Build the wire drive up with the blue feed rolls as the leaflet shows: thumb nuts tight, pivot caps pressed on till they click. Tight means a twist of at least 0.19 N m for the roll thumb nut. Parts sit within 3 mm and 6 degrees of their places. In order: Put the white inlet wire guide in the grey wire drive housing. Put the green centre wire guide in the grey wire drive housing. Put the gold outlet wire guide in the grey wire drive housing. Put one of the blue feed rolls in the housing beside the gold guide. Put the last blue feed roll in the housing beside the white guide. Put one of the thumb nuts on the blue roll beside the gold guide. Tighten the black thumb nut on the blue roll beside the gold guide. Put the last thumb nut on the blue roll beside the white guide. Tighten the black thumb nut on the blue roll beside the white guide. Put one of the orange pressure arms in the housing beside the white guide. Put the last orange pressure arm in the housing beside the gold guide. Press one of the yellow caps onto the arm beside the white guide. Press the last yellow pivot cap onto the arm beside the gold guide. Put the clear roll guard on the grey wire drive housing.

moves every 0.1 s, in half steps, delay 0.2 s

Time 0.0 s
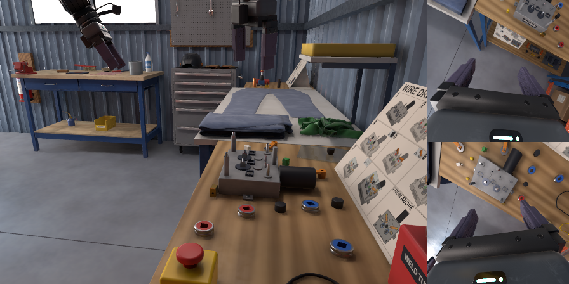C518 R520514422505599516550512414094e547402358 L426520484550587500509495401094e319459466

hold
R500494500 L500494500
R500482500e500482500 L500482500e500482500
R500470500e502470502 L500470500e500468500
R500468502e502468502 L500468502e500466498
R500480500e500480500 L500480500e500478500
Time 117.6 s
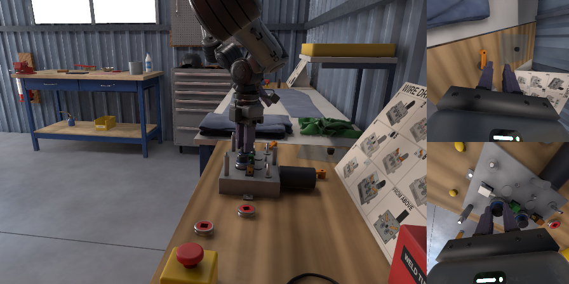C518 R520575450501600500535500406025e498489380 L544555507561579490567442454024e488463581

R500500502500608500500
R500500502500608500500
R500500502500610500500
R500500502502610500500
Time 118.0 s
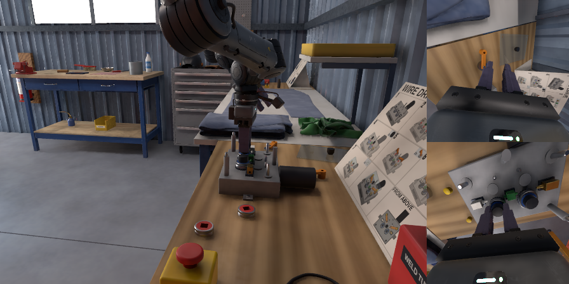C518 R520575450500600499456499410025e486495382 L544555507561579490567442454024e488463581

R500500502502608500500
R500500502500608500500
R500498502500610500500
R500498502500610500500
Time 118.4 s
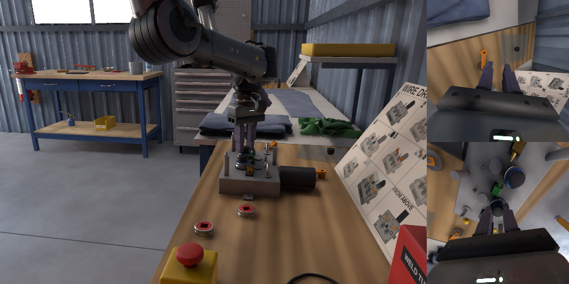C518 R520575450500600499404500471025e473499385 L544555507561579490567442454024e488463581

R500498502500608500500
R500498502502608500500
R500498502502610500500
R498498502500608500500
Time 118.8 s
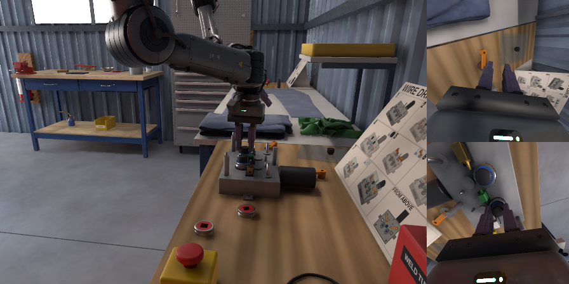C518 R520575450499600499414500550025e463500387 L544555507561579490567442454024e488463581

R498498502500608500500
R498498502500608500500
R498498502500608500500
R498498502500608500500
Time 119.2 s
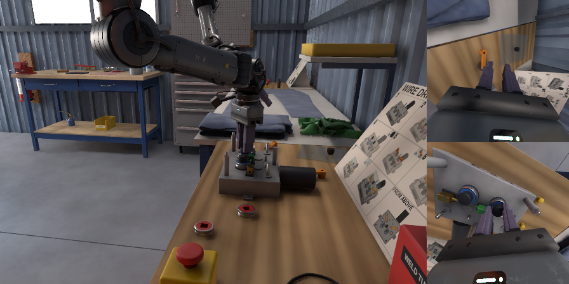C518 R521575450500600500478500598025e458501388 L544555507561579490567442454024e488463581

R498498502500610500500
R498498502500610500500
R498498502502608500500
R498498502502610500500
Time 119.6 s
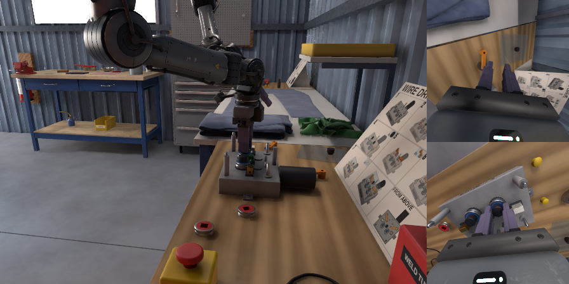C518 R521575450500600500556500583025e455501391 L544555507561579490567442454024e488463581

R500498502500612500500
R500498500500612502500
R500500498500612500500
R498500500498602500500e497496530
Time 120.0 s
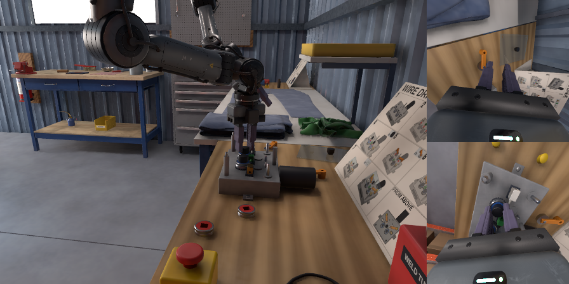C518 R520575451500600501599500516026e453500398 L544555507561579490567442454024e488463581

R498500502498564500500
R498500500500524500500
hold
hold
